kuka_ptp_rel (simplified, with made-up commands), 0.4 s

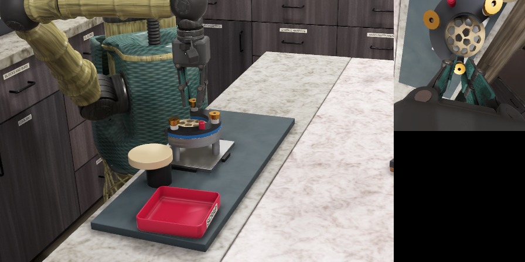R joints 145 27 59 90 137 91 84, 688 -83 1163, 0 0 -100, -56 -83 0, 21. Torso joints 431. Camera 2058 -536 1700, -87 29 -40, 34 94 -5

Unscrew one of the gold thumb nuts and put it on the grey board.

PTP_REL {A1 -6.20, A2 2.38, A3 9.29, A4 -0.30, A5 -5.27, A6 4.78, A7 -42.39}
GRIP(0.0)
